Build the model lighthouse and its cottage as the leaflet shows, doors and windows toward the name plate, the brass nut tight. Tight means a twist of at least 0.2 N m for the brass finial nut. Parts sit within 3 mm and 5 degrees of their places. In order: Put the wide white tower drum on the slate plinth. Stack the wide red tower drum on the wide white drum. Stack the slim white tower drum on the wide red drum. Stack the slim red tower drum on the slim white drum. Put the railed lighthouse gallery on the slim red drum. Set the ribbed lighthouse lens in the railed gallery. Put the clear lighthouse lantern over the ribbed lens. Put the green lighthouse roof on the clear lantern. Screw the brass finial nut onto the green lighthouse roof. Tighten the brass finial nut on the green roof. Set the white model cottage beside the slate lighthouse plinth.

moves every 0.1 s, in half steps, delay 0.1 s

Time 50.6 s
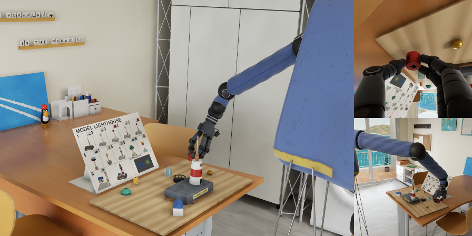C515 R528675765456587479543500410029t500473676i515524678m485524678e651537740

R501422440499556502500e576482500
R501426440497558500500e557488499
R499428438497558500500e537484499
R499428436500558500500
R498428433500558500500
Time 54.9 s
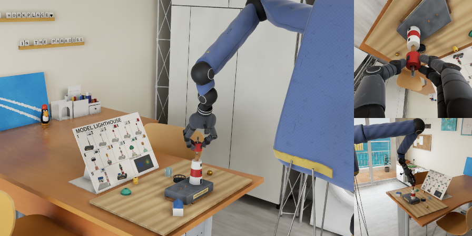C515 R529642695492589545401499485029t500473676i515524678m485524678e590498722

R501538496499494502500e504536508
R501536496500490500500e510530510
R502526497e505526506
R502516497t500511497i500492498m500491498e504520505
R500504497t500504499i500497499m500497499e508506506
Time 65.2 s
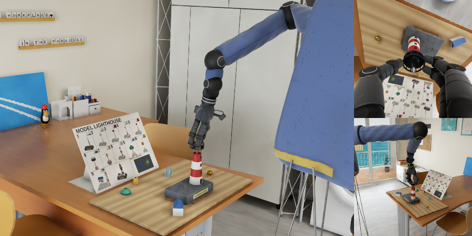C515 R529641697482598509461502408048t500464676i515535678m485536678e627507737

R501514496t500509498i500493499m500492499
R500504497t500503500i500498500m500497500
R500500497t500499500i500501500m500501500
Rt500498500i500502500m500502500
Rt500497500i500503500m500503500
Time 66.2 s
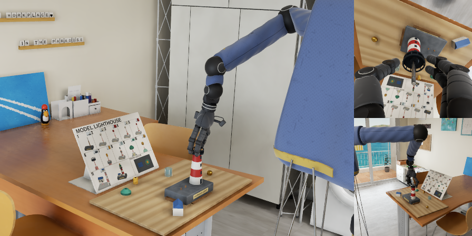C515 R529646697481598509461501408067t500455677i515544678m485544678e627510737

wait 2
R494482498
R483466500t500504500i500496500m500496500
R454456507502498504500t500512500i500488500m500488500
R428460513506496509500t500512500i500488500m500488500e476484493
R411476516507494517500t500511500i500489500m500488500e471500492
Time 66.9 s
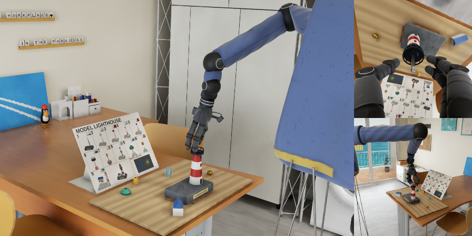C515 R525640698480597510461501408060t500458677i515540678m485541678e626507737

R407498518510492524500t500504499i500497499m500497499e482522497
R409518519512490525500t500503500i500497500m500497500e486540500
R413532517512490525500t500504499i500497499m500497499e481552499
R415544516507492515500t500508498i500494499m500494499e464552492
R418552516502492504500t500502500i500499500m500499500e443546484
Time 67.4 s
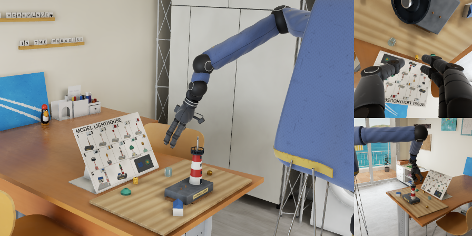C515 R500641703462591515468503405039t500469676i515530678m485530678e618512735

R419558514497492490500t500498501e417538471
R425562513495492479500e397536459
R432558513493494471500
R440556512491494467500
R444560510490496469500
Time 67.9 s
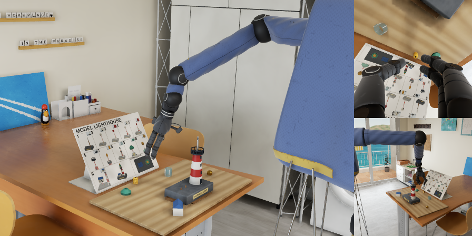C515 R479657708473596510475503403036t500470677i515529678m485529678e594521726

R444564510491500471500
R450564509495500479500e390562416
R457558506499500487500e415554423
R471542504
R484526501
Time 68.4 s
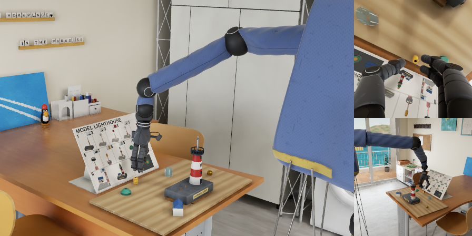C515 R465675710495600501477500403037t500470677i515529678m485529678e566534706

R496510502502500501500
hold
R500498497
hold
hold
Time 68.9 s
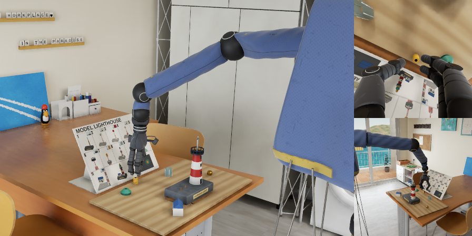C515 R463678711496600501477500403037t500470677i515529678m485529678e563538703

hold
hold
R497508493t500502500i500498500m500498500
R495518489t500503499
R494530488t500503500i500498500m500497500
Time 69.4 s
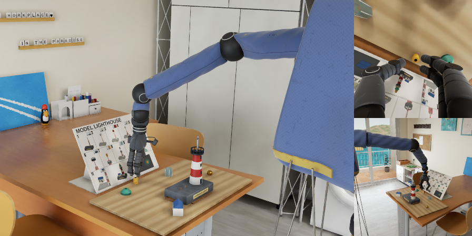C515 R462680710495600501477500403035t500471677i515528678m485528678e562538702

R493532495t500502500m500499500
R498526496t500506499i500496499m500496499
R501514498t500501500i500499500m500499500
R502504497t500504499i500496500m500496500
Rt500499501i500499501m500499501
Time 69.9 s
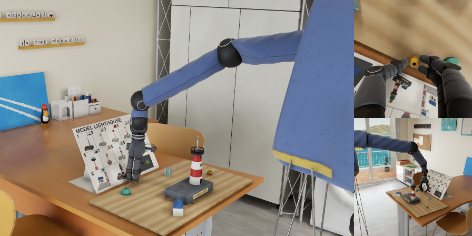C515 R461687710496600501477500403027t500475676i515525677m485525677e560544699

R500496497t500503500i500498500m500499500
Rt500498500i500501500
R500498497t500499500
Ri500501500
Rt500504500i500496500m500496500
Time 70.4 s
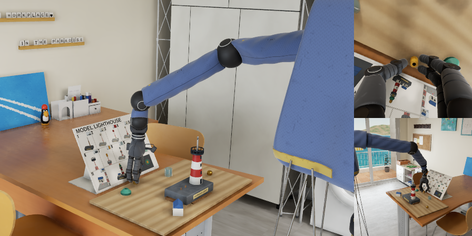C515 R461687710495600501477500403026t500475676i515524678m485523678e560545699

hold
Ri500496500
Rt500504500i500496500m500496500
Ri500496500m500496500
Rt500504500i500496500m500496500
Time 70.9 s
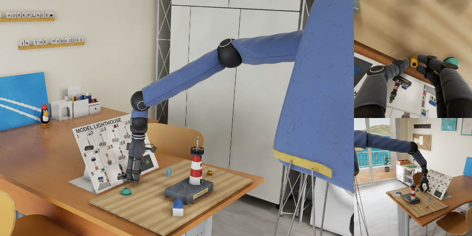C515 R461687710495600501477500403016t500480676i515519678m485519678e560545699

Rt500504500i500496500m500496500
Rt500499500i500499500m500496500
Rt500499500m500501500
Rt500504499i500497499m500498499
Rt500509497i500495498m500497498
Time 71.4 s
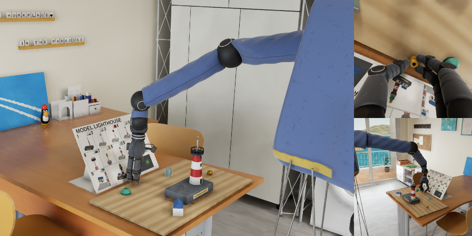C515 R461687710495600501477500403013t500481676i515517678m485516678e560545699

Rt500507497
R502488497t500506498i500495498m500495499
R508470496i500494498m500495499
R519446494500500503500
R536424491503500510500t500506498
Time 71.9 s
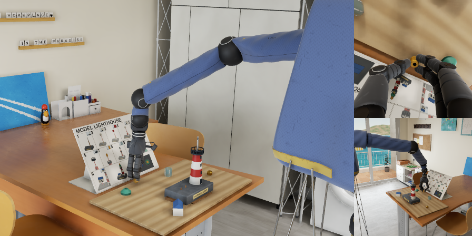C515 R462683709495600502477501403009t500484676i515516678m485515678e561543701

R548414490506500516500t500507497i500494498m500495498e584434578
R555414487507500525500t500508497i500493498m500494498e601434583
R556416486509500529500e611442578
R559418485510500531500t500508497
R560418484508498530500
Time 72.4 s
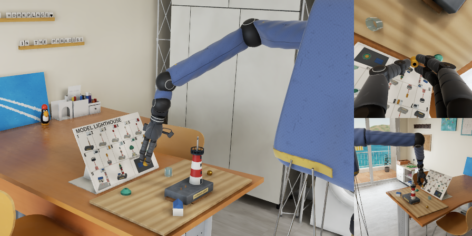C515 R475661707475596510477504403009t500484676i515516678m485515678e585525721

R566420483507498525500e608462551
R566420483506500516500e591460537
R566422483502500504500e570456525
R568424484497500490500e551444514
R568426484492500480500e529434503
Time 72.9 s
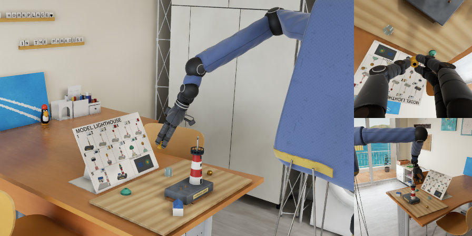C515 R493640703461591515477506403009t500484676i515516678m485515678e612512733

R569432485489500470500
R569436485488500465500
R571446486488502465500
R571456486487502469500
R569466485491500474500e507474497
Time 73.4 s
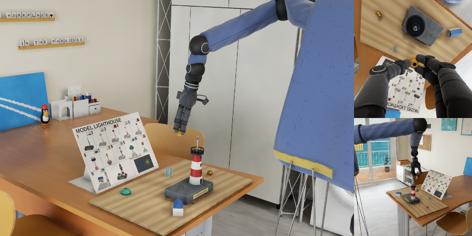C515 R513624700484599506477502403009t500484676i515516678m485514678e617496733

R564480486494500481500e510480500
R554492486496500488500e515492503
R542502488497500493500e518504505
R530506492e514510505
R519506494e508510503
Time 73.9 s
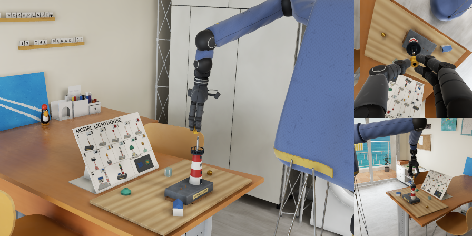C515 R527622697495600502477501403009t500484676i515516678m485514678e622492734

R511504495e506506502
hold
hold
hold
hold
R500498497
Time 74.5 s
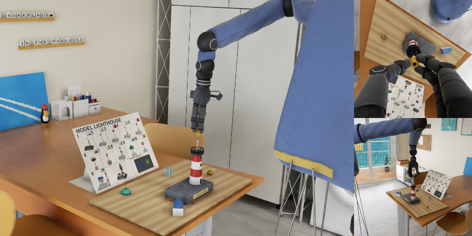C515 R529623697495600502477501403009t500484676i515516678m485514678e624492734

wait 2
R500500497498500499500
R498502499496500499500
R499506502494500498500
R500508503492500497500
R500510500
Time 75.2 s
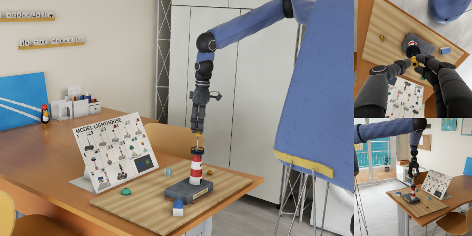C515 R529624697497600498477497403009t500484676i515516678m485514678e624494734

R498510499
R501506496
R501500496
hold
hold
R500512497
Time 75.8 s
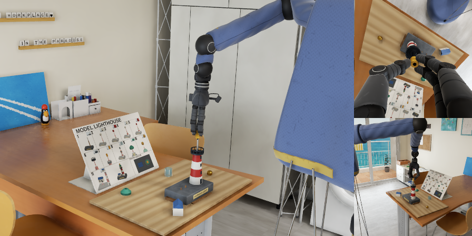C515 R529626698497600497477496403009t500484676i515516678m485514678e624496735

R500530497
R500546497
R500550497e490534503
R501546496500500503500e492530501
R500534497
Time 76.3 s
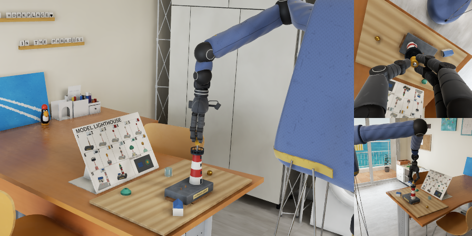C515 R529636698497600496477496403008t500484676i515516678m485514678e622501735

R501524496
R500514497t500506498i500494498m500495498
R500506497t500502499i500498499m500498499
Rt500499500i500501500m500501500
Rt500498500i500502500m500503500
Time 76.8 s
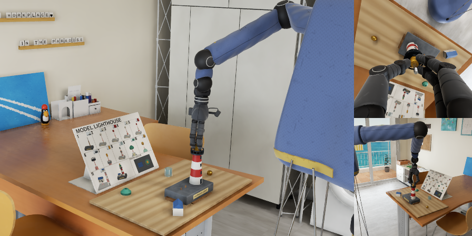C515 R529642697496600497477496403009t500484676i515516678m485514677e621505735

Rt500497500i500504500m500504500
Rt500496500i500505500m500505500
Rt500490500i500509500m500509500
Rt500488501m500510501
Rt500487502i500508501
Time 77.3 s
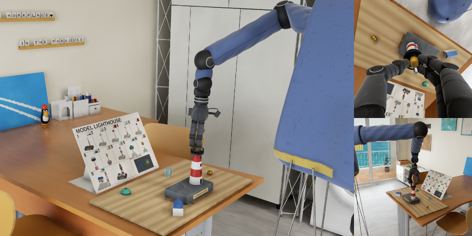C515 R528642697496600497477496403020t500479675i515521677m485522677e621505735

Rt500488502i500508501m500503500
Rt500488502i500506501
Rt500488503
Rt500500501i500499500m500499500
Rt500509498i500495499m500497499
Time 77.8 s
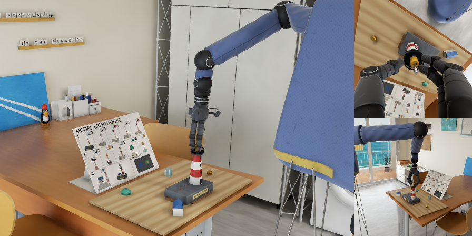C515 R529642698496600496477496403041t500465677i515530678m485527678e621505736

Rt500511498i500493499m500496499
Rt500507498i500495499m500497499
R501492496i500498500m500499500
R502476494t500501499i500503500m500504500
R499454494502500501500t500494500i500509501m500510501
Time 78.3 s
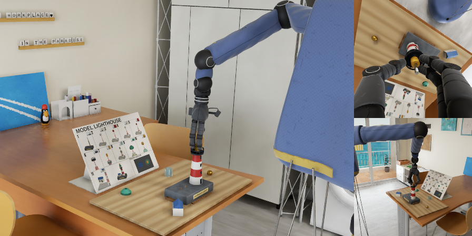C515 R529641698496600497477496403029t500473676i515525677m485523677e621505736

R491426496506502509500t500488501i500512501m500513501e528462502
R478414499509502519500e541458504
R460436511512500528500i500506500e538482505
R447476524514500532500m500503500e533510509
R445516533516500533500e531538512
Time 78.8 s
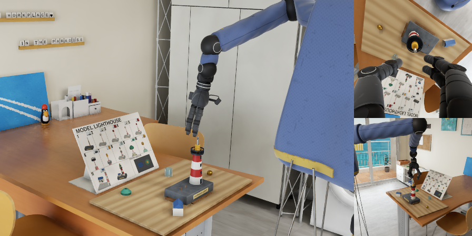C515 R522625700481598504477500403052t500462676i515537678m485536678e629497736

R450542540516500533500e536560515
R458564549515500530500e540572516
R465572556513500526500e532576513
R473580559e514568508
R479582561502500501500e487552501
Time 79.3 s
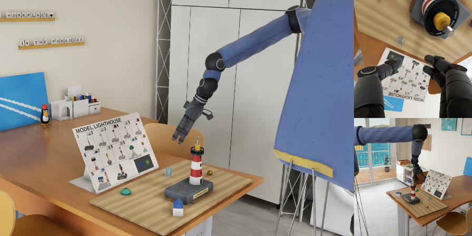C515 R509639713458589515477506403053t500462676i515538678m485538678e635510739

R479584561496500488500
R479584561492500480500
R479582558488500475500
R482584553488502472500e412542475
R482578543491502479500e416542473
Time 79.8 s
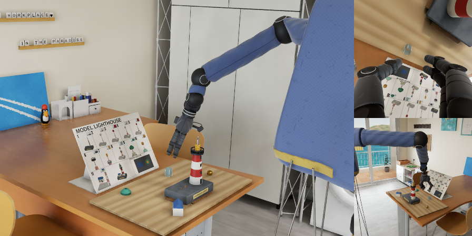C515 R504662730472596508477502403053t500462676i515538678m485538678e622521737

R484566530496500488500
R490546518499500494500
R494526508
R496510502
hold
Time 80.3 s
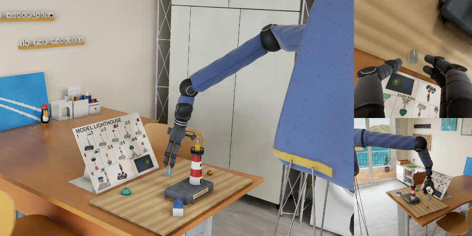C515 R501677736481598504477500403053t500462676i515538678m485538678e609530732

R500496497
hold
hold
R498498499i500499500
R496508499t500502500m500499500
R491520499t500505499i500496499m500496499
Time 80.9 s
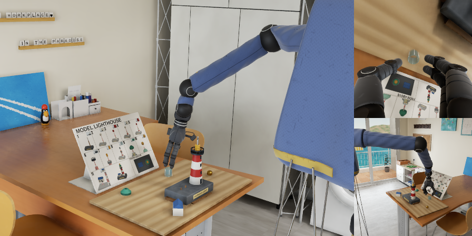C515 R500677736481598505477500403053t500462676i515538678m485538678e608531732

R491530499t500504500i500495500m500496500
R491532499t500500501i500500501m500500501
R495526497t500503500i500498500m500498500
R500516497t500501500m500498500
Rt500503499i500497499
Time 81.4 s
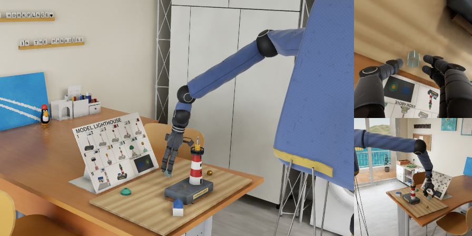C515 R498684736481598505477500403048t500465677i515535678m485535678e605536730

R501500498t500499500i500499500
Rt500499500
hold
Rt500503500i500497500m500497500
Rt500504500i500496500m500496500
Ri500496500m500496500
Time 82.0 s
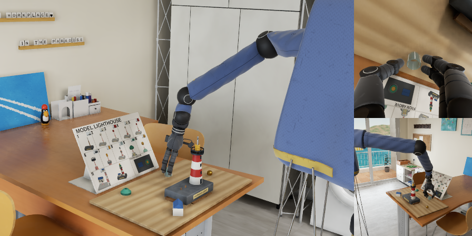C515 R498686737481598505477500403042t500467676i515531678m485532678e605537730

Rt500504500i500496500m500496500
Rt500504500i500496500m500496500
Ri500496500m500496500
Rt500504500i500496500m500496500
Rt500504500i500496500m500496500
Rt500499500i500501500m500500501
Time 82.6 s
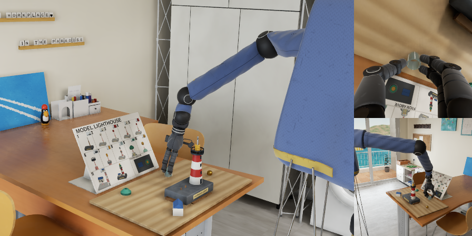C515 R498686737481598505477500403029t500473676i515525678m485525678e605537730

Rt500503499i500498499m500498499
Rt500508497i500494498m500494498
Rt500512496i500491497m500491497
R501494496t500509497i500493498m500494498
R502476494t500508498i500493498m500493498
R505454493502500501500e505470506
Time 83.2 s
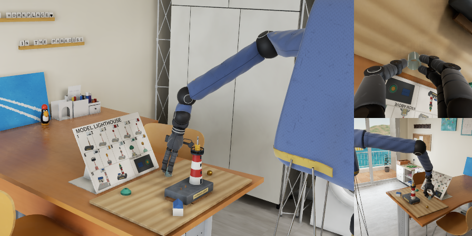C515 R498685736481598505477500403026t500475676i515524677m485524678e605537730

R510426485504500505500
R517404475506500512500
R527396465509500519500
R533400460510498521500t500509497i500492498m500493498
R535404454510498521500t500510497m500492498e586456524
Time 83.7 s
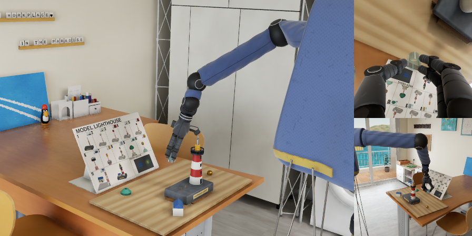C515 R503663731470595511477504403026t500475676i515524677m485524678e618525735

R534406451509500519500i500491498e575452516
R535408446
R536410445498500499500
R537412443494500488500
R539414442489500480500e499436494
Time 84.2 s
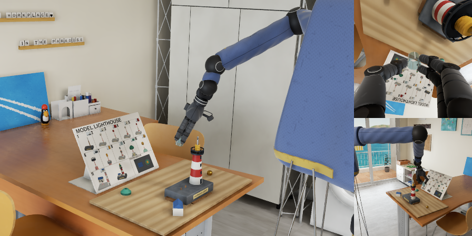C515 R513639718462591515476506403026t500475676i515524678m485524678e636511739

R541418438487500476500e485432490
R542424437487500474500e479438488
R544444433491500479500e489458492
R542464437493500485500e498474496
R534488451e497494498
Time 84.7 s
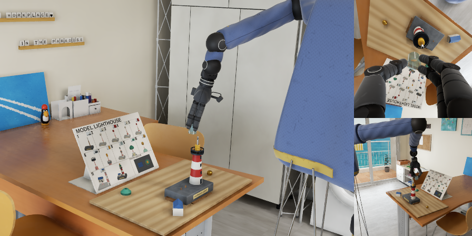C515 R525621702478597507477502403026t500475676i515524678m485524678e635495737

R521502471e496504499
R509506484e497506500
hold
hold
hold
